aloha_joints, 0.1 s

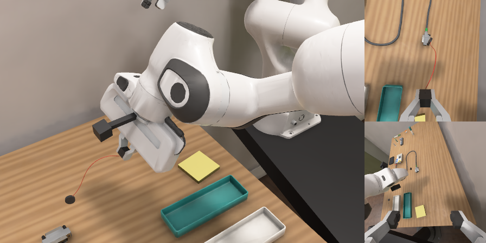R joints 36 -72 -42 162 -40 37 -151, 436 -379 374, 69 30 -66, 6 -93 -36, 80. L joints 14 30 37 98 -56 45 101, 595 -133 193, 51 -4 -86, 29 -93 22, 0. Camera 715 443 756, -30 -70 -64, -92 39 0
[0.245, 0.528, 0.641, 1.708, -0.972, 0.785, 1.755, 0.00, 0.624, -1.256, -0.737, 2.819, -0.690, 0.651, -2.641, 1.00]

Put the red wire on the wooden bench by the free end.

[0.281, 0.614, 0.609, 1.605, -0.976, 0.795, 1.795, 0.00, 0.625, -1.257, -0.738, 2.819, -0.689, 0.652, -2.643, 1.00]
